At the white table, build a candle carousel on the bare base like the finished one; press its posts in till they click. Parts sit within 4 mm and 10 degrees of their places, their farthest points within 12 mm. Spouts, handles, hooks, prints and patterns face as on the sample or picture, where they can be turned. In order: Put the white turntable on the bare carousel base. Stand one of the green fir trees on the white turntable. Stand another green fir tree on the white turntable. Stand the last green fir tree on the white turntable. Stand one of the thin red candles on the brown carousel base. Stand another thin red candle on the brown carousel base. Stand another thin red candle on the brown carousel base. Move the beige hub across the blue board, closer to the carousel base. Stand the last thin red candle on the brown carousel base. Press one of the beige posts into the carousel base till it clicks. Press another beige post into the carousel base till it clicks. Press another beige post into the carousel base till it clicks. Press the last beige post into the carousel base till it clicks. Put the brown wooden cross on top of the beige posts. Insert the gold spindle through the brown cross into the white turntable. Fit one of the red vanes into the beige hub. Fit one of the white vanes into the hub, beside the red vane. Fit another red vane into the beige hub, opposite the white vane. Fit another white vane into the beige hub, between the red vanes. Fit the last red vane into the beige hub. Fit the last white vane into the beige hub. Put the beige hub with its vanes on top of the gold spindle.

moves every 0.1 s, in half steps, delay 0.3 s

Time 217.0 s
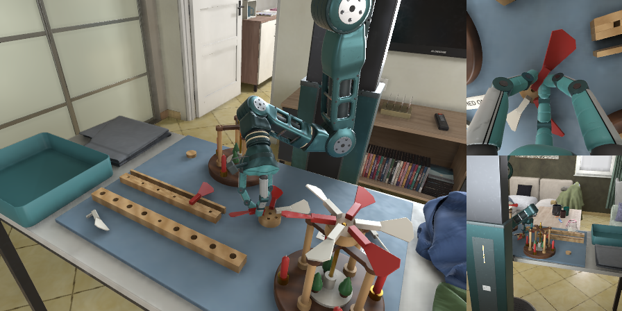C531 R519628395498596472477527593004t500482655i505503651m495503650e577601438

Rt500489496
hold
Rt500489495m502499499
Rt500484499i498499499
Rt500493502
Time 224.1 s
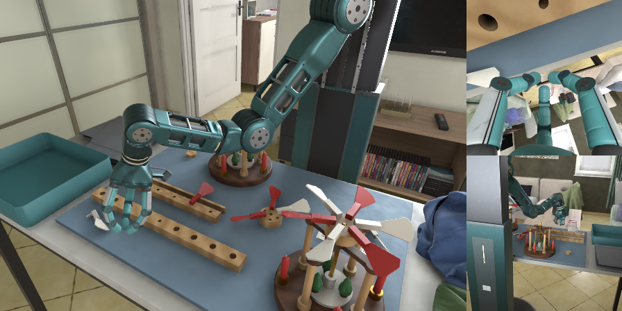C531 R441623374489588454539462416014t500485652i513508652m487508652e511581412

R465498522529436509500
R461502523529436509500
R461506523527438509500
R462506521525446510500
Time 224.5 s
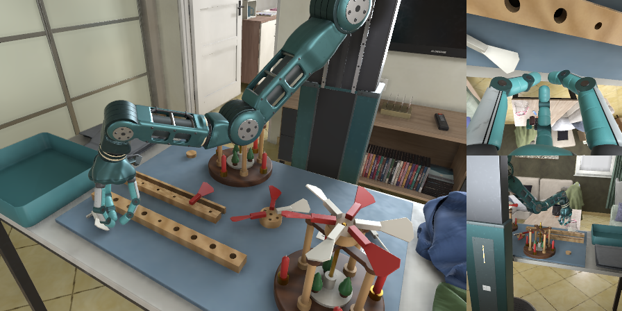C531 R434623378501596473576482437014t500485652i513508652m487508652e505574410

R470508519521456509500
R479506514514468506500
R486504508509480504500
R493502504505490503500
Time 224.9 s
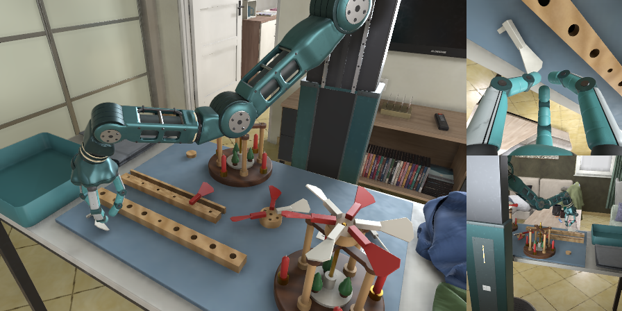C531 R426624384502600494596496472014t500485652i513508652m487508652e502570409

R498500501
hold
hold
hold
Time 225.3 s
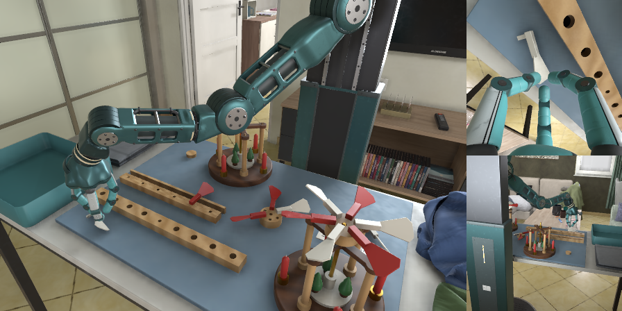C531 R423625386500600500599500485014t500485652i513508652m487508652e501570409

R500506500t500502500i498499500m502499500
R500512500t500504500i496498500m503498500
R500516500t500504500i496498500m504498500
R499516498t500504500i496497500m504498500
R496516495t500504500i495497500m504498500
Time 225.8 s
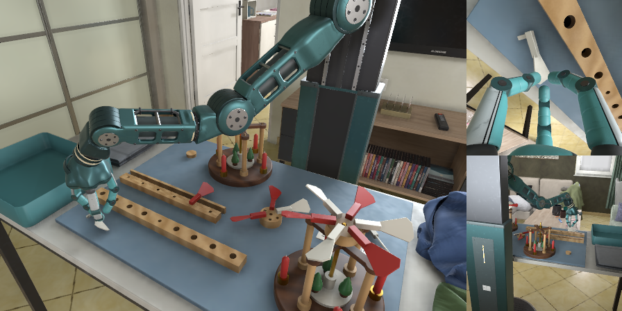C531 R423625385500600500599500485012t500486652i513507652m487507652e501570409

R495518491t500504500m504498500
R492518488t500504500i495497500m504498500
R492518486500502500500t500504500m504497500
R489516484t500504498i494496496m505497497
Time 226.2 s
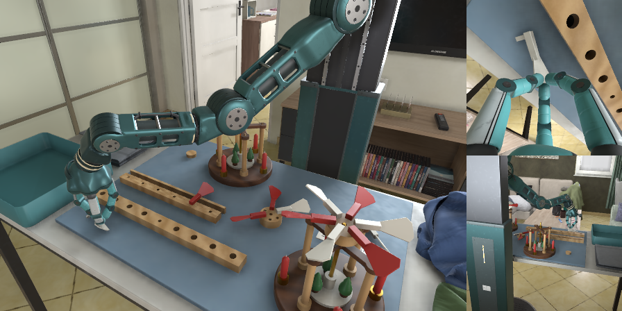C531 R423629385500600500599500485002t500491652i508505653m492505652e500568408

R492514488t500506498i493496496m506496497
R496506493t500506497i492496496
hold
Rt500516491i478488485m520488486
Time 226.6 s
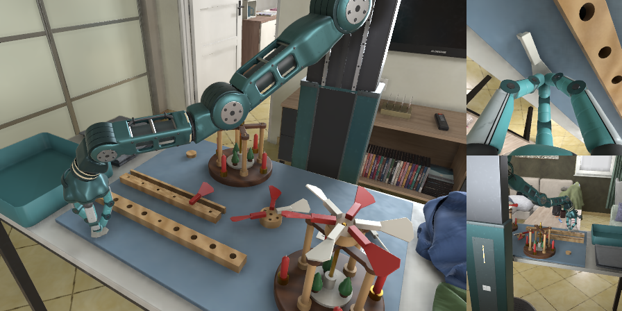C531 R421633382500600500599500484000t500493653i507504654m493504653e497562406

Rt500527481i466480469m533481471
R500502500t500531476i462478461m537479463
R502486499t500523484i471483474m528484475
R501470502501500502500t500505495i490494491m509495492
R493466512497508513500t500493500i506503499m495503500
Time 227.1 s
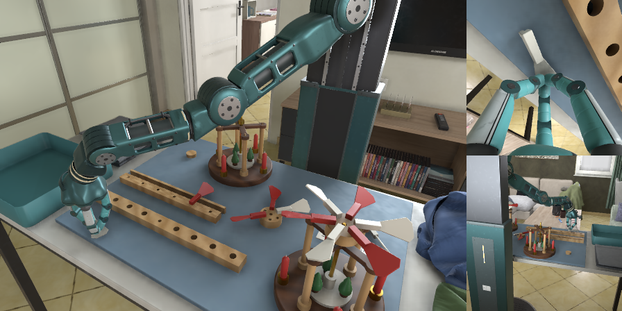C531 R420633381500600500599500484000t500494652i505503653m494503653e497562405

R488472524493516527500t500492500i507504499m493504500
R485484537488522539500t500493501i506504501
R483492544485524545500
R484500542487518543500
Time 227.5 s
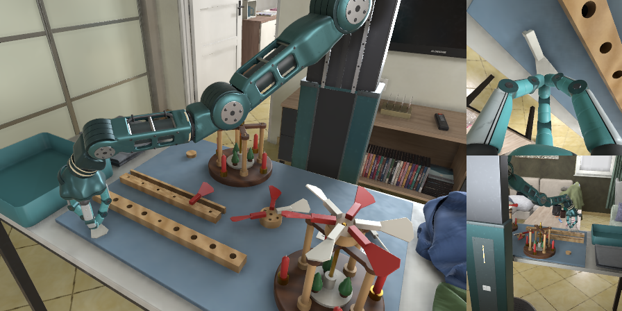C531 R419628383494600499598506480002t500491651i508504652m492504652e502570408

R490502530489510534500
R494502516495504518500
R497502505
hold
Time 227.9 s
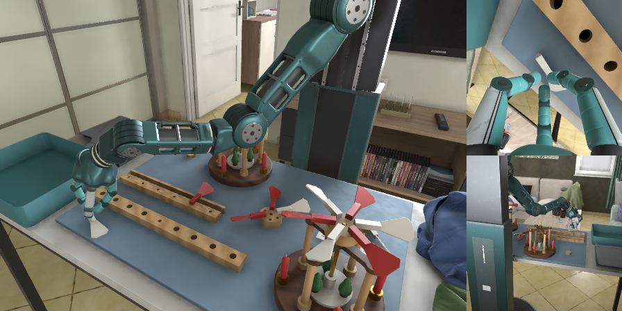C531 R415626391464593492588531465013t500485652i512507653m487507652e514584415

hold
Rt500509499i510506499m507496499
hold
Rt500507499i511506500
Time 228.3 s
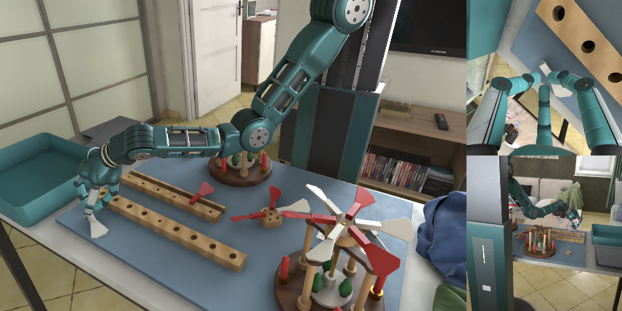C531 R415626392459591491586535464013t500485652i513507653m487507652e514584416

hold
hold
Ri502501500
hold
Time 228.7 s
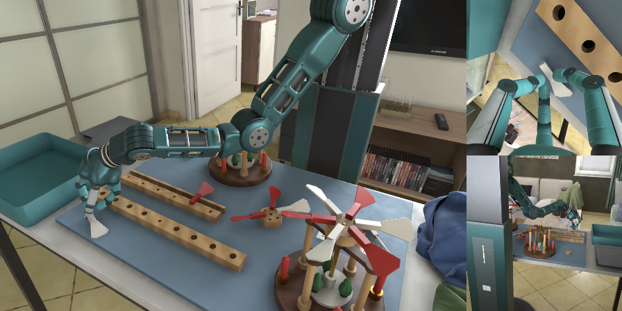C531 R415626392459591491586535464012t500492652i523513652m492504652e514584416

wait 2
R495502497503498497500
R492506494508498492500
R487512491511498489500
R486518494511498489500
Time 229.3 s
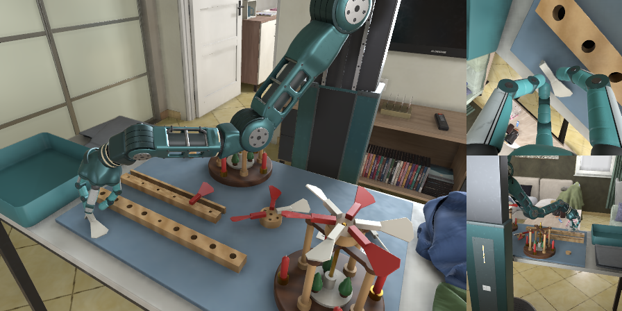C531 R414626392460591492587535464014t500492652i525515652m492504652e514584415

R486522495
R491522498504500499500
R496514501
R499504498500500500500
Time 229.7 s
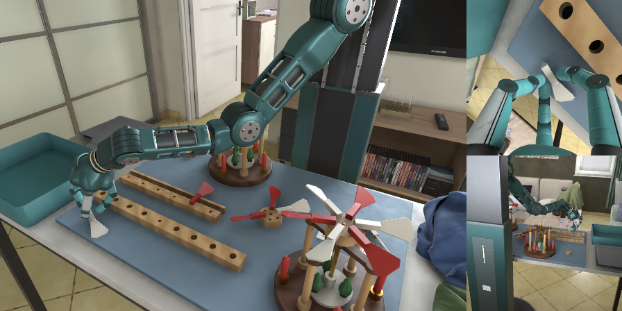C531 R412630390467594497590531468014t500492652i525515652m492504652e508578412

hold
R500500500
Ri491495500
Ri488493498
Ri487493498
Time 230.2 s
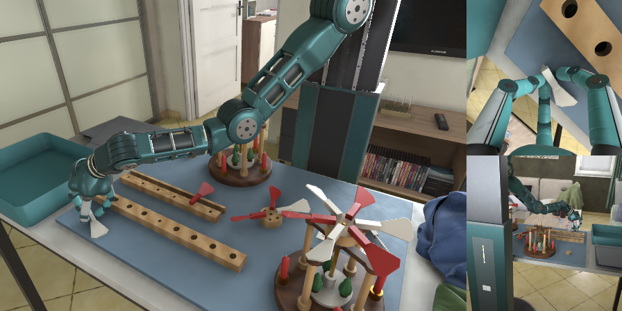C531 R411632390467594498589531468014t500492652i525515652m492504652e507577412

Ri486492496
Rt500503499i486492496m503498499
Rt500504498i486492495m505497498
Rt500506497m507496496
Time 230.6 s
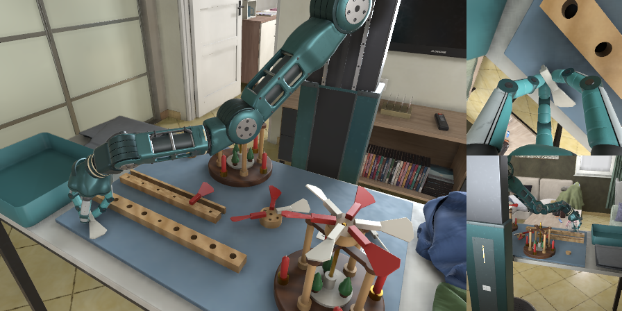C531 R411632390467594498589531468009t500492652i518510653m492504652e507577412

Rt500507496m509495495
Rt500508495m511494493
Rt500509494m512493492
hold
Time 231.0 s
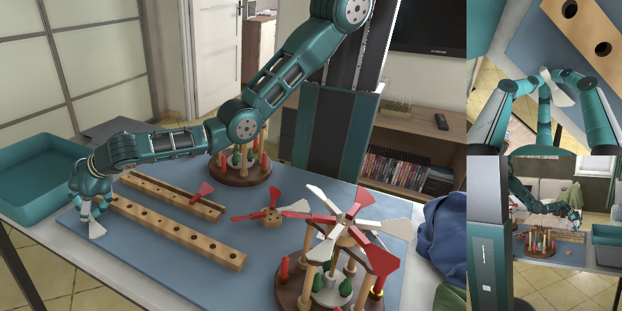C531 R411632390467594498589531468008t500492652i517510654m493504652e507577412

hold
Rt500501501m501499500
Rt500499502i496498499m501499501
R500492500t500499501i496498498
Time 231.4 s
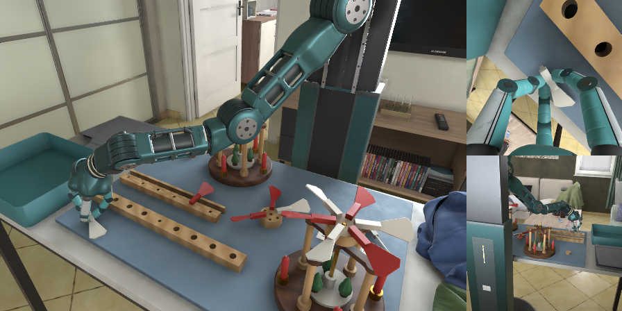C531 R411632390467594498589531468007t500493651i518510654m493504652e507577412

R500488500t500510493i481489489m515491489
R500490500t500523484i466480475m529483475
Rt500530477i458476463m536479462
Rm535480464
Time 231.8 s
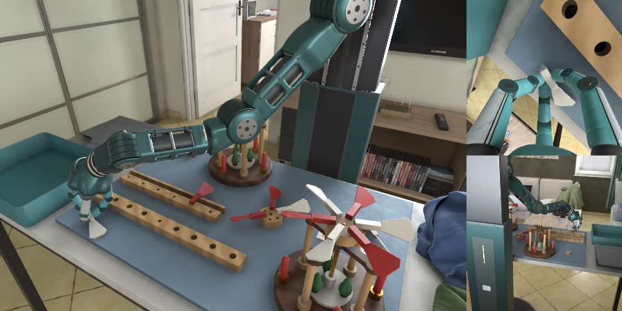C531 R411631390467594498589531468008t500492652i518510654m493504653e507577412

Rt500527479
R500498500
R500492500e500494500
R500482500e500482500
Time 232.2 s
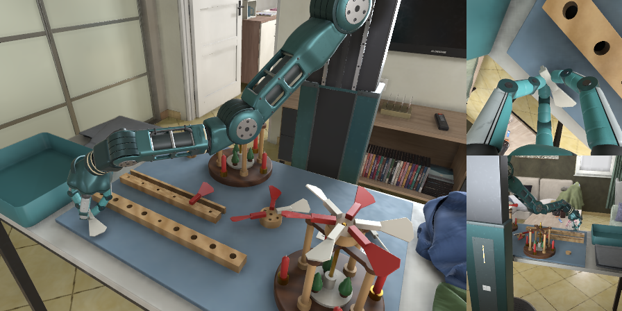C531 R411630390467594498589531468004t500494650i517510653m495503651e507577412

R500470500e500468500
R502458499e500462500
R502448499e502460501
R500448500e501460502
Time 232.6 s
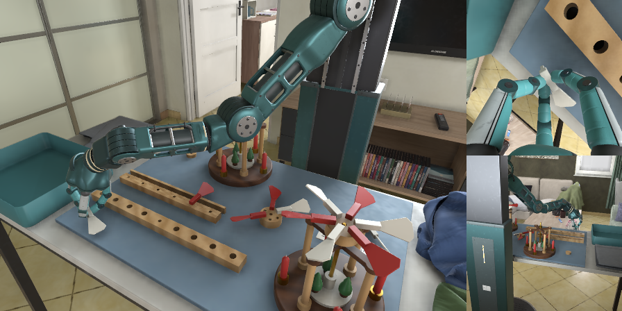C531 R411626390467594498589531468004t500494650i517510653m495503651e507573412

R500458500e500460500
R500462500e500460500
R500460500e500460500
R500460500e500460500
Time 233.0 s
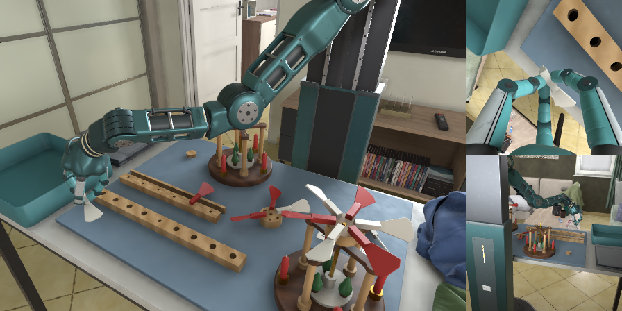C531 R411616390467594498589531468004t500494650i517510653m495503651e507565412

R500460500e500460500
R500462500e500460500
R500460500e500460500
R500460500e500460500
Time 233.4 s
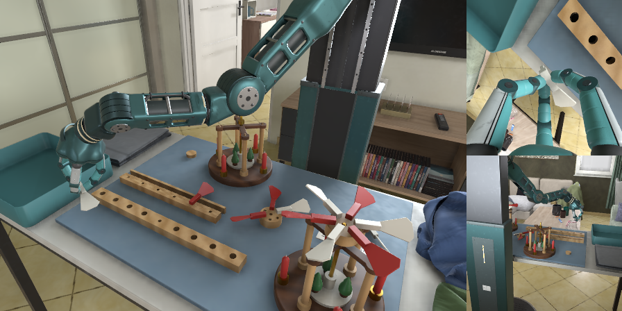C531 R411608390467594498589531468004t500494650i517510653m495503651e507556412

R500462500e500460500
R500462500e500460500
R500460500e500460500
R500460500e500460500
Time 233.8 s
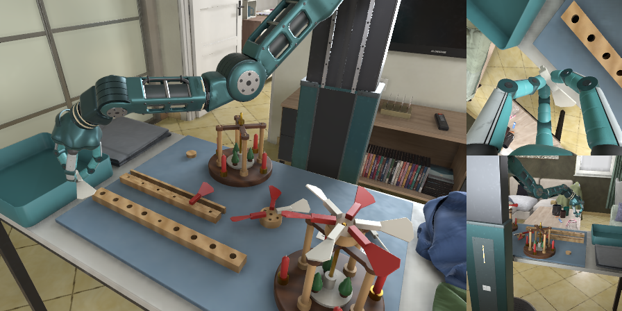C531 R411599390467594498589531468004t500494650i517510653m495503651e507548412

R500466500e500460500
R500478500e500464500
R500490500e500480500
hold
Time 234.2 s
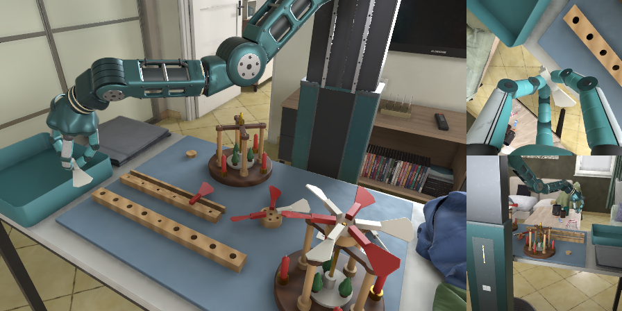C531 R411591390467594498589531468004t500494650i517510653m495503651e507539412

hold
hold
hold
B496500500
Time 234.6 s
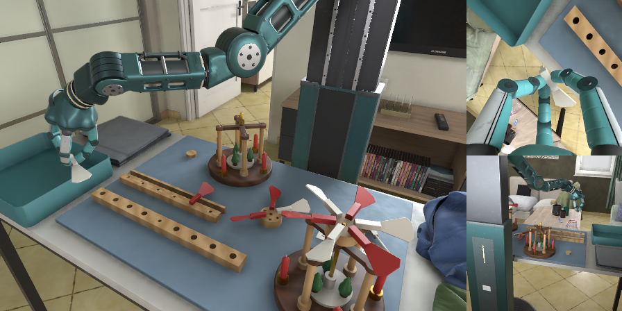C531 R411590390467594498589531468004t500494650i517510653m495503651e507537412

B485500500
B470500500
B455500499
B445500499
B442500499
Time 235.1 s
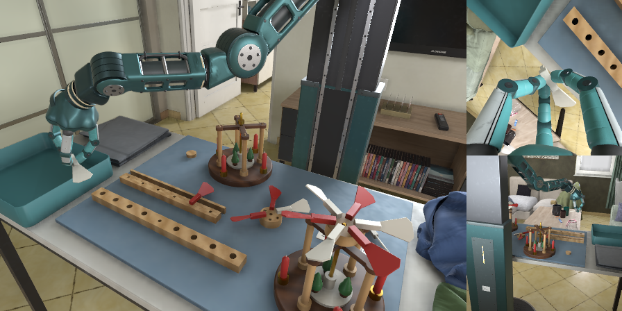C531 R412591393467594499590531468004t500494650i517510653m495503651e510537417

B444500500
B451500500
B463500500
B479500500
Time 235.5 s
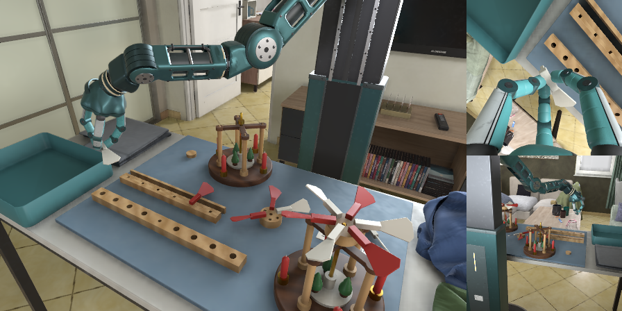C531 R425590415466594498589531468004t500494650i517510653m495503651e522537437

hold
hold
hold
hold
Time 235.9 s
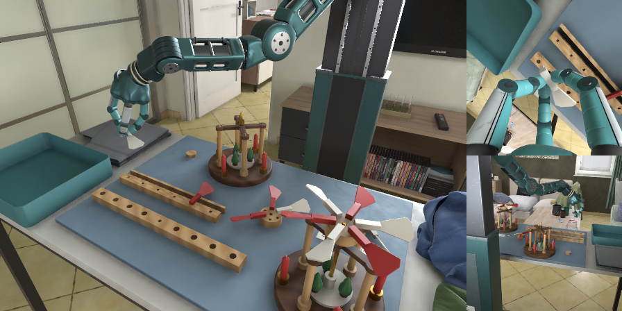C531 R432590426466594498589531468004t500494650i517510653m495503651e527537447

hold
R504496505
hold
hold
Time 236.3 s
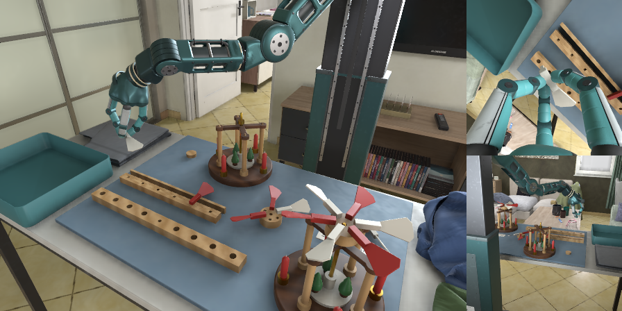C531 R431590425467594498589531468004t500494650i517510653m495503651e527537446

hold
hold
R510504497495510497500
R523508494488522493500
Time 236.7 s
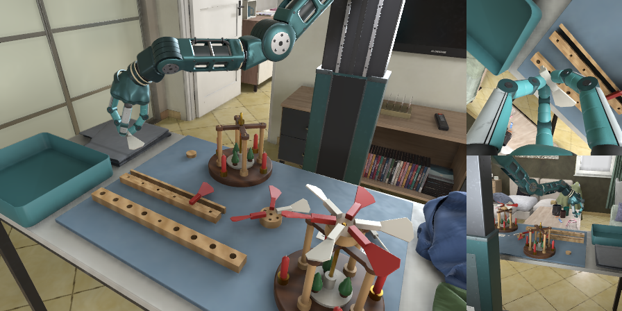C531 R431590425467594498589531468004t500494650i517510653m495503651e527537446

R536516488481534491500
R546522485478546487500
R554526485475556486500
R556526485476560488500
